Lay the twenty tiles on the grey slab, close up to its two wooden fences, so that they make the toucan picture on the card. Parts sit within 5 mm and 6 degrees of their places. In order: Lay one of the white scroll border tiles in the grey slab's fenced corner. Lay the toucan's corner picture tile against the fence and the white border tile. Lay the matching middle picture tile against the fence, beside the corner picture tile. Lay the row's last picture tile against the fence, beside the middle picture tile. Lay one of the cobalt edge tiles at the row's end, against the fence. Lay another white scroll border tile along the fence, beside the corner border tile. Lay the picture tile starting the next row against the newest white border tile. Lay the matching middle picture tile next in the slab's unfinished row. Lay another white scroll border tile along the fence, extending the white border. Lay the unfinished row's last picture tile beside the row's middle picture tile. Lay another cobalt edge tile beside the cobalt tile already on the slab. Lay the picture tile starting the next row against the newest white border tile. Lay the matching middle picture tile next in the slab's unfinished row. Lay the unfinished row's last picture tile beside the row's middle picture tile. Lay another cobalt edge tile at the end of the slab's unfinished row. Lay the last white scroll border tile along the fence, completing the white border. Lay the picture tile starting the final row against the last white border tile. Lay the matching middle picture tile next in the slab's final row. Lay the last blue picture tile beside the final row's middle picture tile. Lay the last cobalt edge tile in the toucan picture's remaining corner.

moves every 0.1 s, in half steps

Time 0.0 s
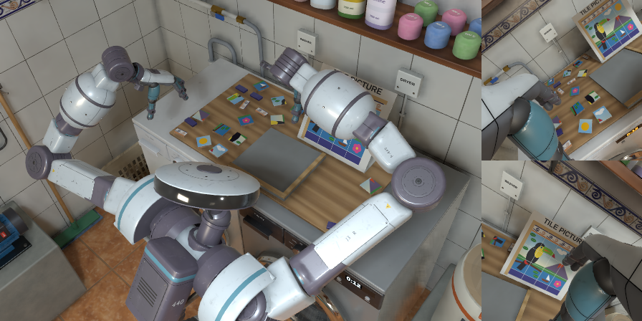C547 R534748530499600499574501567119t521486652i530630654m506630655e583718423 L414760560500600500426500433119t521514652i530370654m506370654e313782521

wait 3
L502502502
L504502501
L504502501500502500500
L506504501e505508507
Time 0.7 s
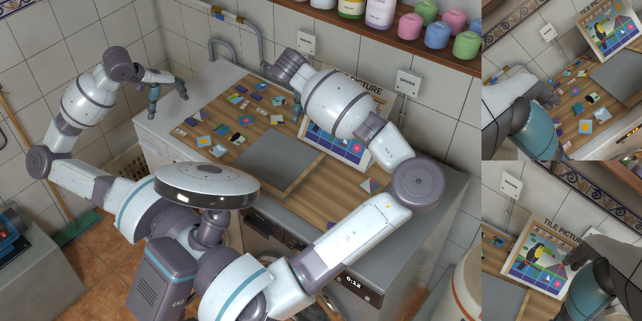C547 R534748530500600499574501567119t521486652i530630654m506630655e583718423 L414761561500600500426500433119t521514652i530370654m506370654e313782521

L507504503500502498500e507506507
L508504503500502498500e507510509
L510506503e505506507
L512506502500504500500e508506511
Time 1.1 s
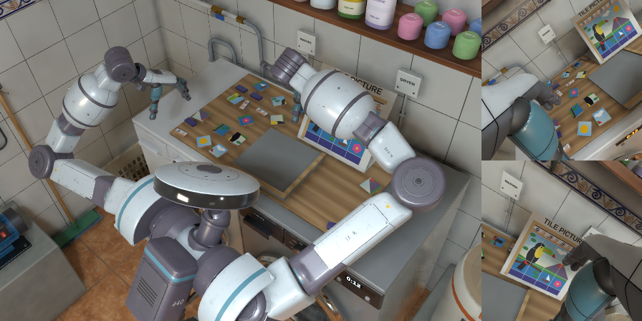C547 R534748530500600499574501567119t521486652i530630654m506630655e583718423 L416762561501600500425501434119t521514652i530370654m506370654e315784523

L515508504500504500500e508506511
L515506504500504498500e510510513
L517508504500504498500e510510513
L519508503500506498500e512510514
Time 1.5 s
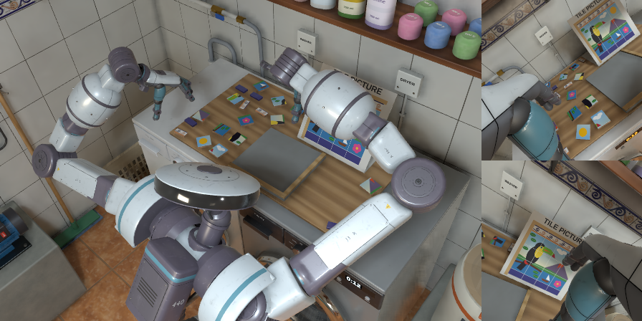C547 R534748530500600499574501567119t521486652i530630654m506630655e583718423 L419763562502600500423501436119t521514652i530370654m506370654e316785525

L521508505500506500500e510506515
L521508505500506500500e512506516
L521510505500506500500e512508516
L523508505500506498500e517506518
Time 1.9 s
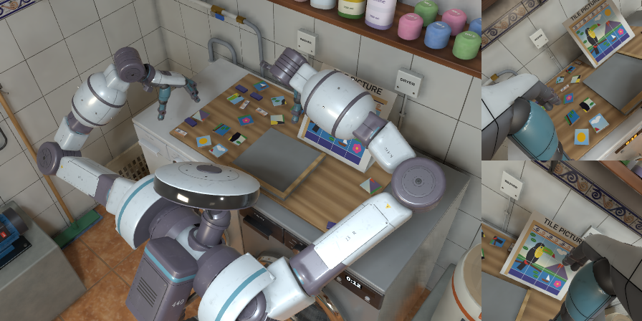C547 R534748530500600499574501567119t521486652i530630654m506630655e583718423 L423765563502600499420501440119t521514652i530370654m506370654e319786528

L525508504500506498500e515510518
L527508502502506500500e517506520
L529510502502506500500e517506520
L529508502500508500500e517502520
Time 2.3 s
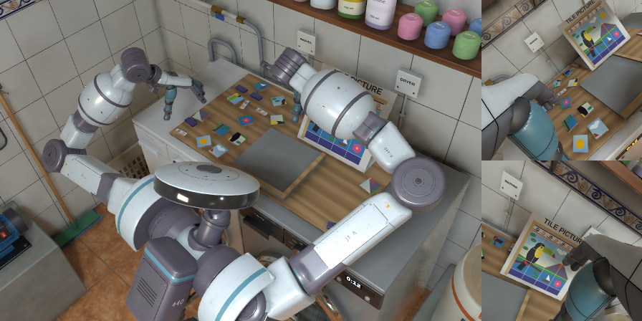C547 R534747530500600499574501567119t521486652i530630654m506630655e583718423 L428766563502600500418502443119t521514652i530370654m506370654e322787532

L529508502500508498500e519504519
L529506502500508498500e519502519
L531506502502508498500e519504519
L531504502500508500500e519498521
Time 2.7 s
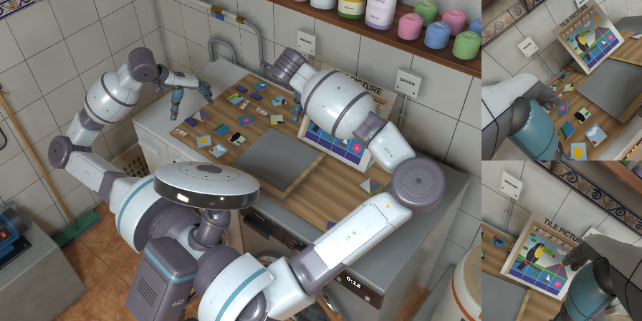C547 R534747530500600499574501567119t521486652i530630654m506630655e583717423 L434768564503600500415503448119t521514652i530370654m506370654e326788536

L530506500500508500500e519502521
L530506500500508498500e521500519
L530504500500510498500e517502518
L530502500500510498500e517498518
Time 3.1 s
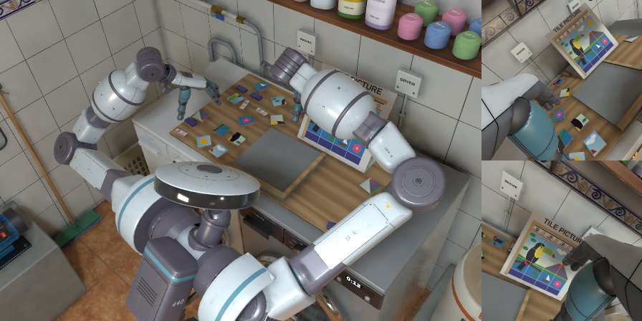C547 R535747530500600499574501567119t521486652i530630654m506630655e583717423 L441769564503600499412503453119t521514652i530370654m506370654e330788540

L530504500500510498500e521498519
L532504499500510498500e521498519
L530502498500510498500e519498517
L530502498500508500500e517494518
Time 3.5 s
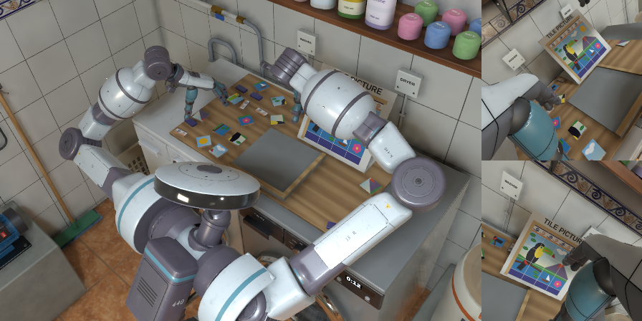C547 R534748530500600499574501567119t521486652i530630654m506630655e583718423 L446769563504600499409503459119t521514652i530370654m506370654e334787544

L528502498500508500500e516490516
L530500498500508500500e514490516
L528500498500508498500e514496514
L526502498500508500500e516496516
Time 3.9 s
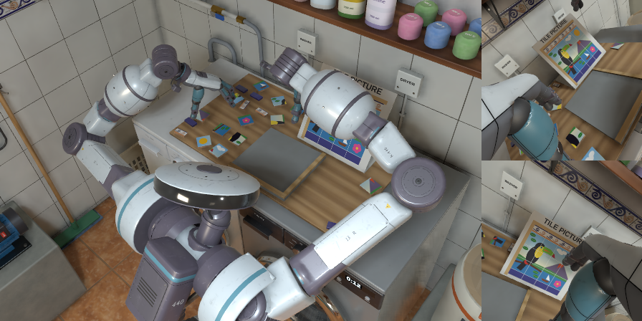C547 R534748530500600499574501567119t521486652i530630654m506630655e583718423 L453769563504600499406503465119t521514652i530370654m506370654e337785547

L526502498500508500500e514492514
L526500498500508500500e512486512
L524500499500508500500e514486512
L522500499502508500500e512488510
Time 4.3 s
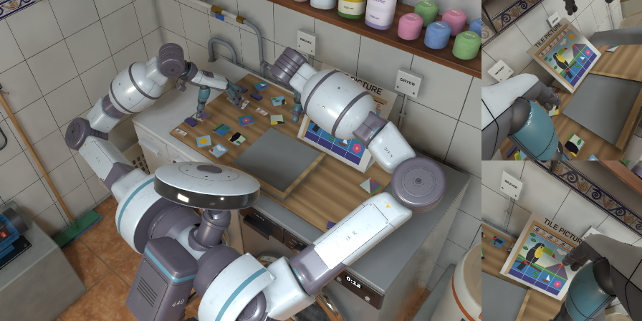C547 R534748530500600499574501567119t521486652i530630654m506630655e583718423 L457770563503600499405503469119t521514652i530370654m506370654e340782550

L520500499502506500500e509488509
L520500501500506500500e509486509
L518500501500506502500e507486509
L516502502502506502500e509490509
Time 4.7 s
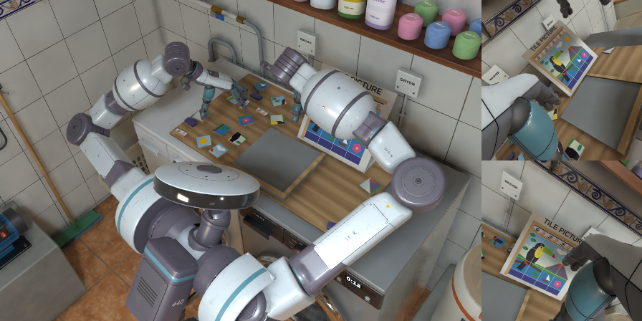C547 R534747530500600499574501567119t521486652i530630654m506630655e583718423 L462769562502600499403502474119t521514652i530370654m506370654e341778552

L516502502e507492507
L514500502500504500500e505490505
L512502502500504500500e505486503
L510500503500504502500e505488505
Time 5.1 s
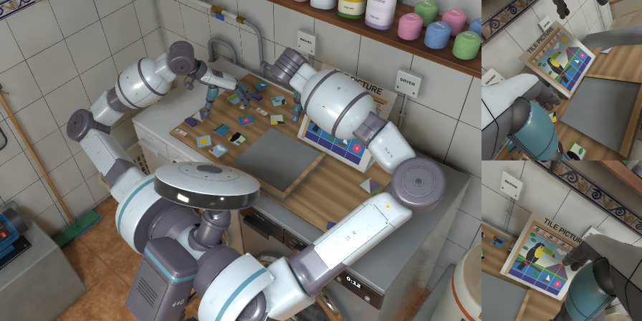C547 R534748530500600499574501567119t521486652i530630654m506630655e583718423 L465770563501600500403501477119t521514652i530370654m506370654e342775553

L511500504
L509502505502502500500e504486501
L507502507502502500500e502492502
L507502505e505496503
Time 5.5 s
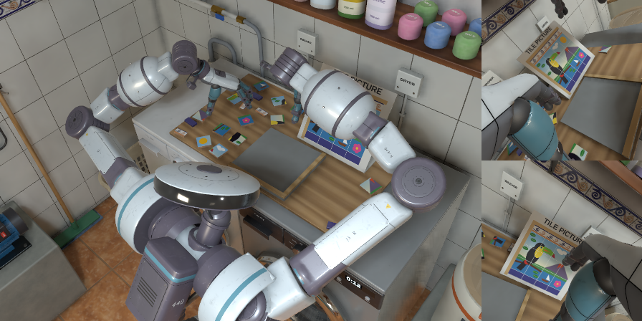C547 R534747530500600499574501567119t521486652i530630654m506630655e583718423 L467770564500600501402501479119t521514652i530370654m506370654e343773553

L503502508500502502500e496486501
L503502508e496486501
L503502508e494486499
L501502508e493488497
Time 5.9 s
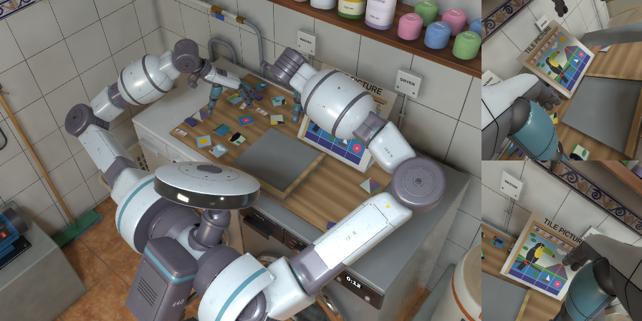C547 R534747530500600499574501567119t521486652i530630654m506630655e583718423 L468770565500600501402500480119t521514652i530370654m506370654e343770553

L499504508e491488493
L499504508e491488493
L499504508e493490493
L497504508e493492495
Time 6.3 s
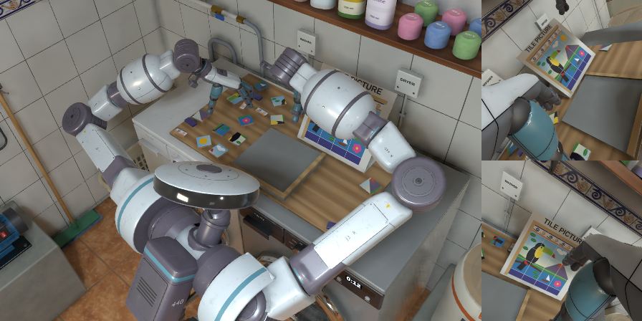C547 R534748530500600499574501567119t521486652i530630654m506630655e583717423 L467771567499600501402500480119t521514652i530370654m506370654e341768552

L497504508e493492493
L497504508e493492493
L497502508e493492495
L495504509e493492495
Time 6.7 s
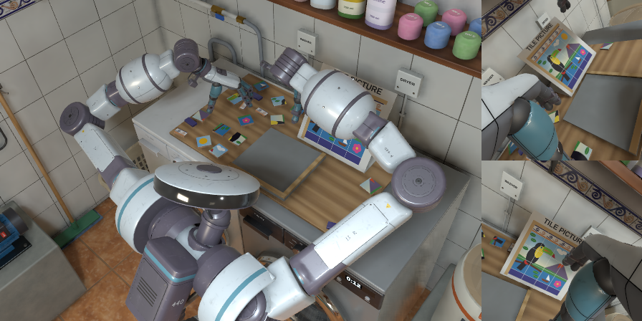C547 R534748530499600499574501567119t521486652i530630654m506630655e583718423 L467772569500600501402500480119t521514652i530370654m506370654e340767551

L495504509e493492495
L495504507e495492495
L497504507e496494499
L497506507500498500500e496496499
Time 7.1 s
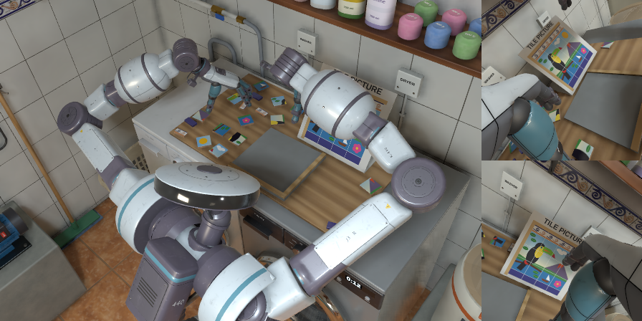C547 R534748530499600499574501567119t521486652i530630654m506630655e583718423 L466773570499600501402500480119t521514652i530370654m506370654e339765550

L497504507e493494495
L495502507e491492495
L495502507e491494495
L495504505498500500500e493498497
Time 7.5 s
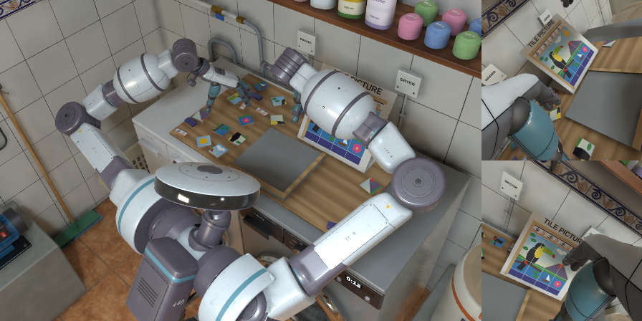C547 R534747530499600499574501567119t521486652i530630654m506630655e583718423 L465774571499600501402500480119t521514652i530370654m506370654e338764549

L497504505e496500499
L497504505e496500499
L499502504500498498500e496500499
L499502504e496502499
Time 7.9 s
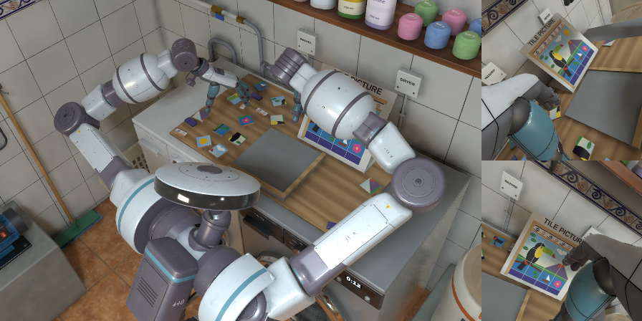C547 R535748530499600499574501567119t521486652i530630654m506630655e583718423 L465774572500600500402500479119t521514652i530370654m506370654e337764548

Re502500500 L499502504e500506500
hold
L498502502
hold
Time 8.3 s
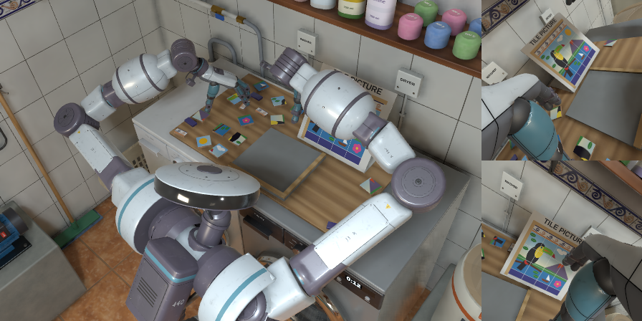C547 R534748530499600499574501567119t521486652i530630654m506630655e583718423 L464774573500600500402500479119t521514652i530370654m506370654e337765548

hold
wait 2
B500504501
B499509503
B498516505
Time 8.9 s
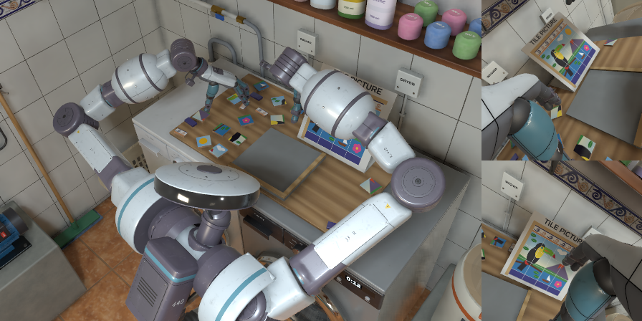C547 R534747531499600500574501567119t521486652i530630654m506630655e582718425 L463774573500600500402500479119t521514652i530370654m506370654e335765549

B496522506
B496528508
B495532509
B495535511
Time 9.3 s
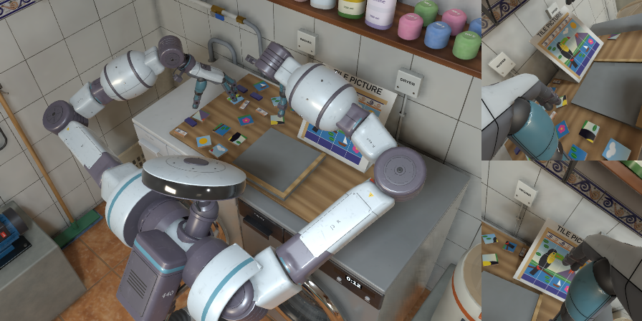C547 R524747539499600500573501568119t521486652i530630654m506630655e574718434 L453774580500600500403500477119t521514652i530370654m506370654e324765553

B495537511
B495538511
B494538511
B494537511
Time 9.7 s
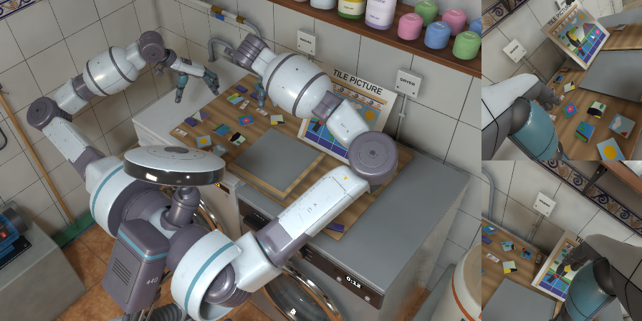C547 R508748551500600499571501571119t521486652i530630654m506630655e561718448 L436775590500600500403500474119t521514652i530370654m506370654e307765559

B495535510
B496532509
B496527508
B497521507
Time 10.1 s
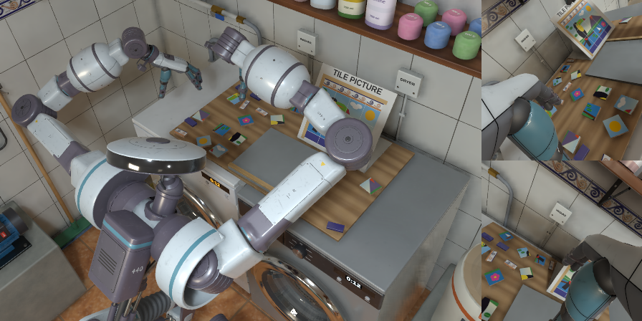C547 R492748563500600499569501573119t521486652i530630654m506630655e549718460 L418775600500600500404500471119t521514652i530370654m506370654e293765564

B498515505
B499509502
hold
hold
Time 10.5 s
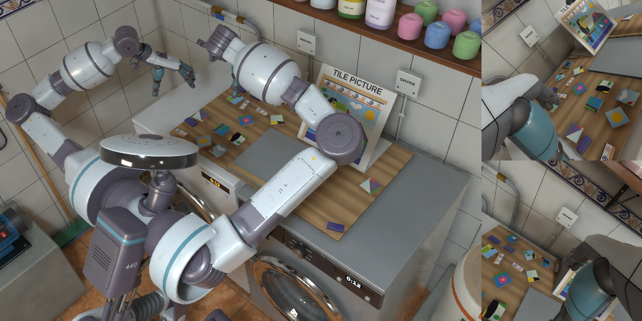C547 R487748566500600499568501573119t521486652i530630654m506630655e545718464 L413775602500600500405500470119t521514652i530370654m506370654e288765566

hold
hold
hold
hold
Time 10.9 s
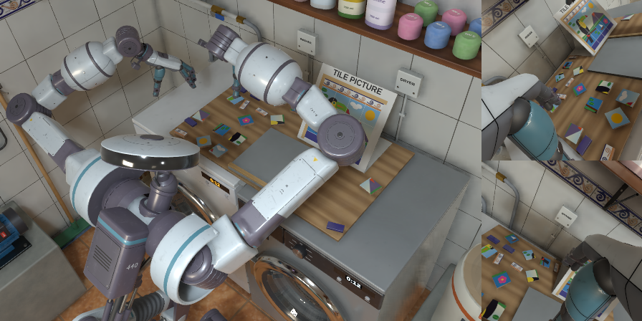C547 R488748566500600499568501573119t521486652i530630654m506630655e546718464 L414775602500600500405500470119t521514652i530370654m506370654e289765566

hold
hold
hold
Li499500500m500506500
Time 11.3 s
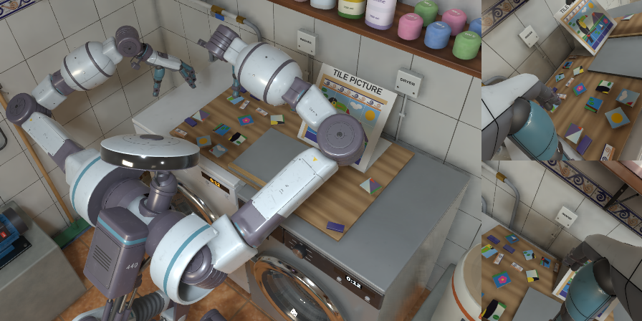C547 R487748566500600499568501573119t521486652i530630654m506630655e545718464 L414775602500600500405500470119t521514652i530370654m506370654e289765566

Li496500500m500535495
Li494500499m501565470
Li493500499m502561449
Lm503534448
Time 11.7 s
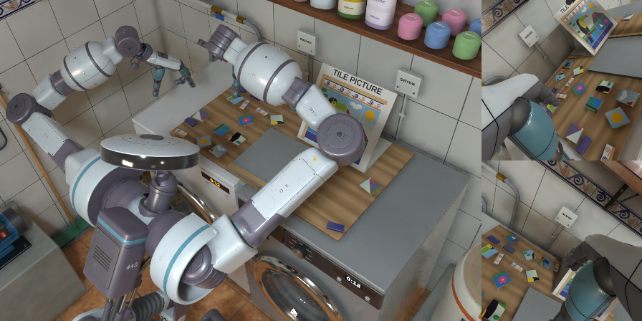C547 R487748566500600499568501573119t521486652i530630654m506630655e545718464 L414775602500600500405500470091t521514652i524371653m507435624e289765566

Lm502511470
hold
Lm500501497
Lt500499500i500508502
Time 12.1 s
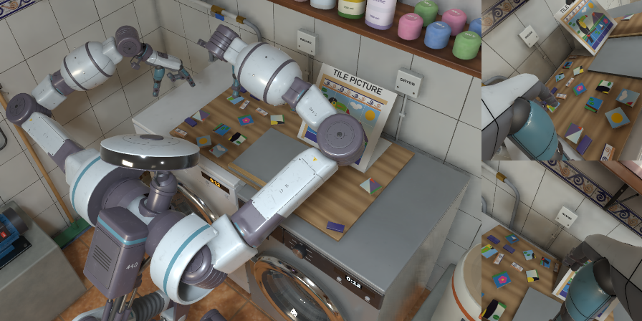C547 R487748566500600499568501573119t521486652i530630654m506630655e545718464 L414775602500600500405500470085t521514652i521370653m509446594e289765566

R513506490500502500500 L509488505500510500500t500496501i500512502
R531512477500506500500 L520474509498522498500t500493501i500513501
R560522457500510500500 L539468517496540499500t500491501i500511500
R582532442500512500500e548524426 L554468524494554501500t500490500i500510500
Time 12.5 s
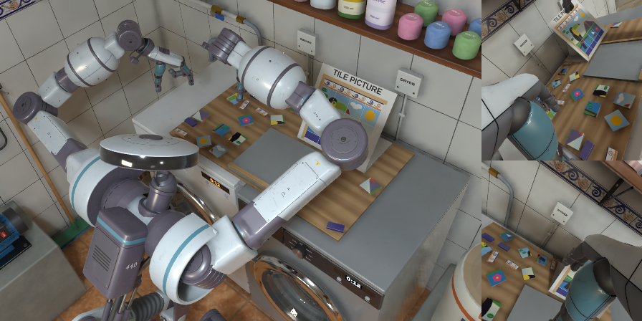C547 R491749563500600500570500571119t521486652i530630654m506630655e549720459 L416771603501600499402501480073t522508653i522385654m508446593e295768572

R599538429500514500500e554530409 L565476529494564501500t500489500i500510500
R604540424500516500500e554534399 L571484530494570501500t500489500i500510494
R606542420498518500500e550540400 L571496532494574503500t499489500i500508493
R606540420498518500500e545540394 L571506532495576505500t500491498i501505492
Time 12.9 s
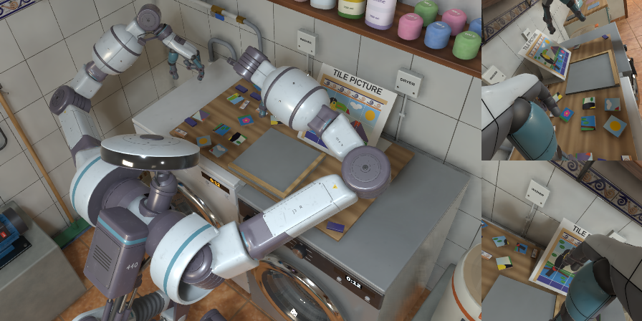C547 R510757549500600500577500564119t521486652i530630654m506630655e560727440 L428767608501600496403502524052t522494653i522399651m508446593e321776589

R608542420498518500500e539542393 L571518532495576505500t501490491i501503494
R608542420498518500500e533544394 L573526530495576505500t502493494i501502498e651508549
R608540420500518500500e525544393 L573534530495576507500t500493503i501507498m500500497e637480537
R606538420500518500500e519542394 L573540528497574508500t500502502i500499499m500500499e623458527
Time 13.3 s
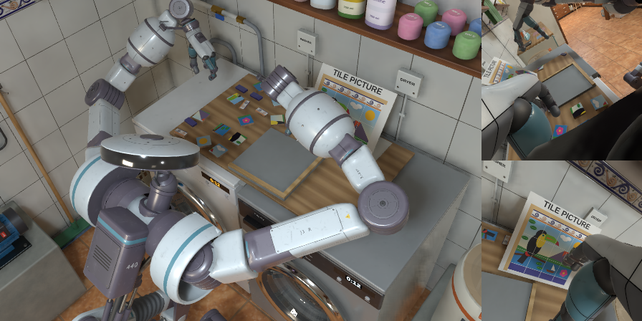C547 R534766531499600500585501553119t521486652i530630654m506630655e566736418 L444771615495600493433502574036t523482649i523405644m508446592e350778599

R593536428500516498500e513538407 L564542525499566506500t500499494i500498500e600444518
R576530440498512498500e507532426 L554540521499554506500t500494494i500502500m500500499e574428509
R564526450498510498500e503528437 L541540520499548506500t500487496i501511499m500500496e555414500
R562522453500512500500e501524439 L539542519501546504500t500502497i500498499m500500501e555404500
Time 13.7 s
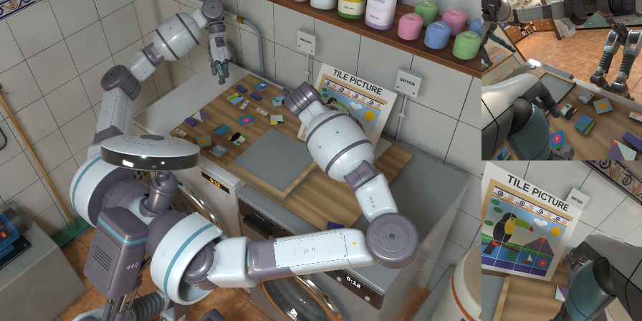C547 R550772518499600499589501545119t521486652i530630654m506630655e568743401 L455779620488599494467502595028t523476645i523409643m508445590e366765601

R565526450500512500500e499526437 L543548518501546504500t500503499i500497500m500500502e564406493
R569528448500512500500e497528436 L547550517503546504500t500507498i499493500m500500503e575408491
R575530445500512498500e494530434 L549560519503550504500e595410484
R582532440500514498500e492532428 L554574522503558504500e614422475
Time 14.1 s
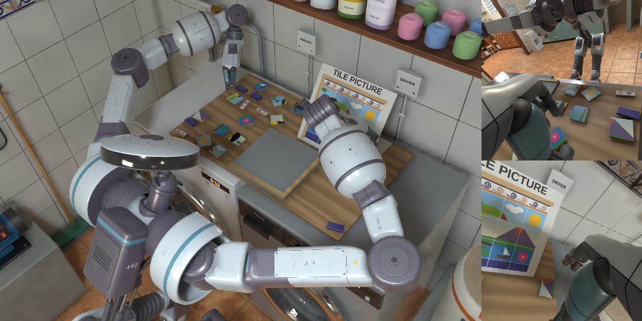C547 R562777509499600500592501538119t521486652i530630654m506630655e568748389 L463788623485599498495502600034t523480643i523404643m508446592e381747599

R591534432500514500500e489534423 L556586524503562506500i500499500e631444469
R598538425500516500500e485534421 L556592522505560505500e627474471
R606540420500516500500e482534420 L551592517505554505500e605502475
R606540420500518498500e479532424 L536576513505540503500e575516485
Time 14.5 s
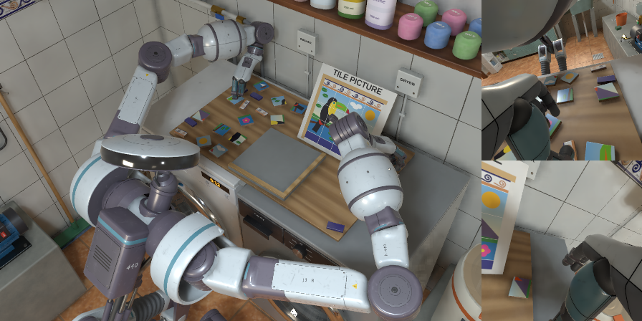C547 R583785493499600499596501527119t521486652i530630654m506630655e565755373 L475807628482598506539501592036t523481642i523403643m508446593e405741594

R602538421500518498500e480532434 L521556507503524504500
R595538428500516498500e480524444 L508530503502510502500
R584532435500514498500 L502512500502504500500
R564526450500510498500
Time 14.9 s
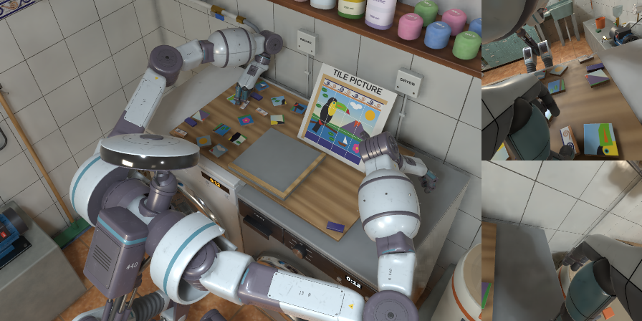C547 R600792479499600499598501518119t521486652i530630654m506630655e561760361 L477814630482598509548501588036t523481642i523403643m508446593e411744593

R542516468500508498500 L500500500
R520508487
hold
hold
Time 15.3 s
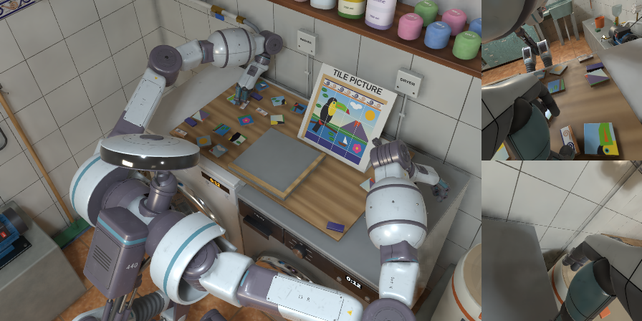C547 R608795473500600499599501513119t521486652i530630654m506630655e560762359 L477814630482598509549501587036t523481642i523403643m508446593e411743593

hold
hold
L502504502502502502500t499504506i499496506
R500500500 L505508503i499496507
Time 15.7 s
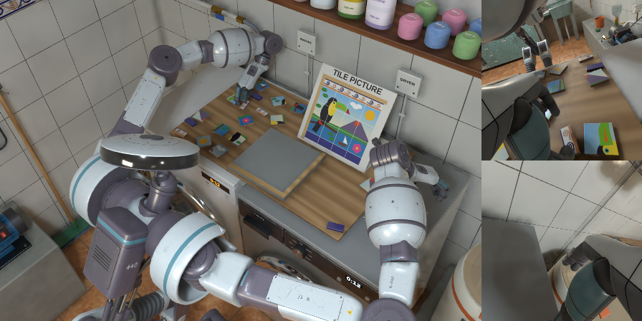C547 R607795474500600499599500513119t521486652i530630654m506630655e560762359 L477814630482598510549500587038t523482644i522401645m508446593e411744593

L505514503t499503505
L500516502500502500500
L496522503
L494526503
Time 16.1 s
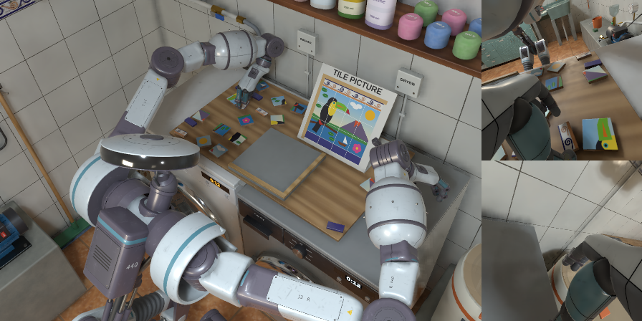C547 R607795474500600499599500513119t521486652i530630654m506630655e560762359 L478817630482598510550500586042t522485649i522399650m508446593e412745593

L496530501
L500526500
L500518500
Lt499500500
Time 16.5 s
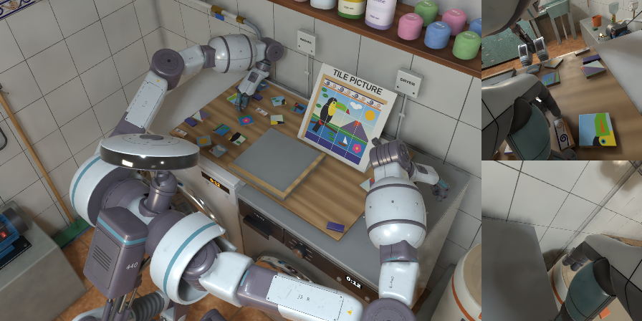C547 R607795473500600499599500513119t521486652i530630654m506630655e560762359 L477822630482598510550500587042t522485648i522399650m508446593e412748593

hold
Lt498500500
Lt498500500
L500512500t501497494i501503494
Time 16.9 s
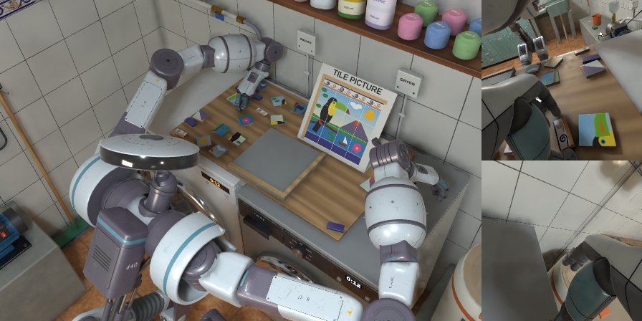C547 R607795473500600499599500513119t521486652i530630654m506630655e560762359 L477822630482598511550499587042t522485648i522399650m508446593e412748593

L498524500t501495491i501505492
L498532500t501495491i501504492e506510499
L496532501t501495492i502504492
L496532501t500494493i501505493
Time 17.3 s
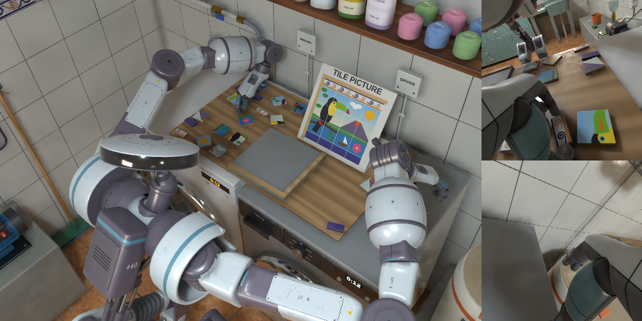C547 R607795473500600499599500513119t521486652i530630654m506630655e560761359 L477825631482598511550499587036t524480639i523403641m508446593e412749593

L496532501i501506496
L496528501t499498502i500503501
Lt499492502i501509500m500500497
Lt500485500i502515498m500501496
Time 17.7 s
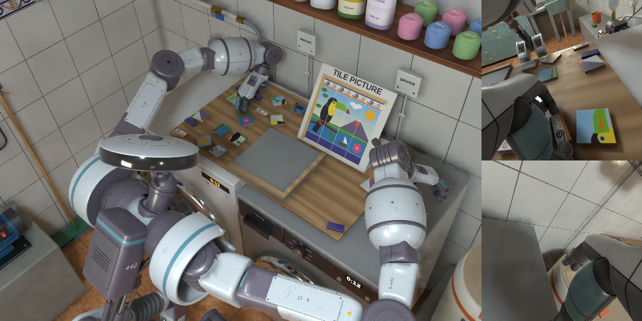C547 R607795473500600499599500513119t521486652i530630654m506630655e560761359 L477826630483598512550499587031t525477634i524407636m508446593e412749594

Lt500482498i502516496m500500496
Lt500482496i503516494m500500496
L498522502t500484496i503514495m500500496
L498508502t500486497i502512496m500500496
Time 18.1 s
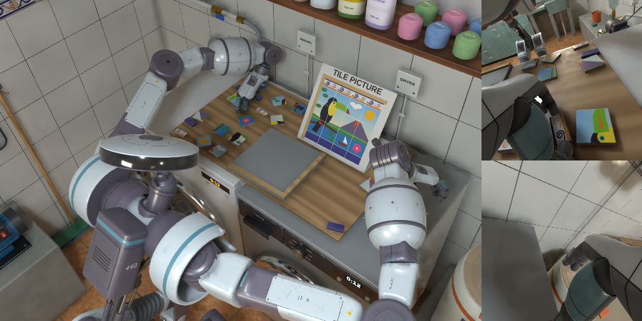C547 R607795473500600499599500513119t521486652i530630654m506630655e560762359 L477826630483598512550498587030t525477634i525409635m508446586e411749594

L498490502t499488498i501510497m500500496
L500476502t499489498i500509497m500500496
R500500500 L502466500t500492499i501506499m500500496e507484493
L505460495
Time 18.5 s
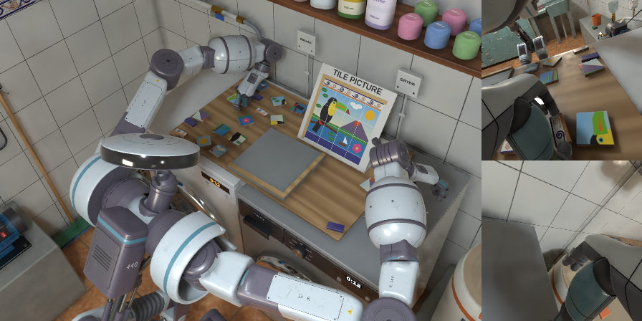C547 R607795474500600499599500513119t521486652i530630654m506630655e560762359 L477823631482598511550500587030t524477635i524408635m508446581e411748593

L506458489500502502500m500499498
L511462466498512502500
L517470439498528500500e491464493
L523474406500544500500e488450490
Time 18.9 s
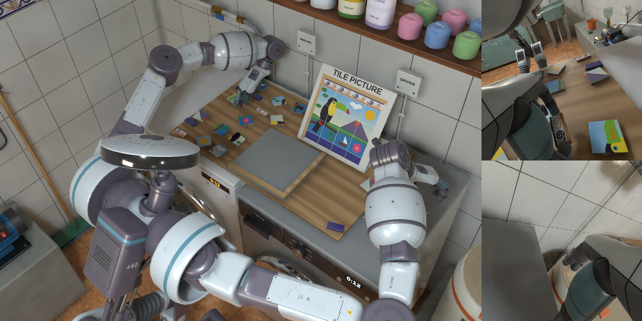C547 R607795474500600499599500513119t521486652i530630654m506630655e560762359 L479815625482598512557501582031t524477635i525408636m508445579e411742592

L528474385500552500500e496448486
L530476372498556500500e504452483
L530482372498558500500e511454480
L528488373498558500500e519460479
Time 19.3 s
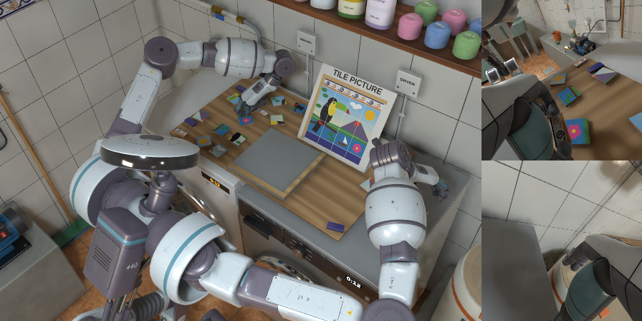C547 R607795473500600499599500513119t521486652i530630654m506630655e560762359 L485811601488598518584500555031t524477635i525408636m508445579e411732589

L528490373498558500500e525466478
L528492371498558500500e535474477
L528496371498558500500e541476474
L530500372498558500500e548476469
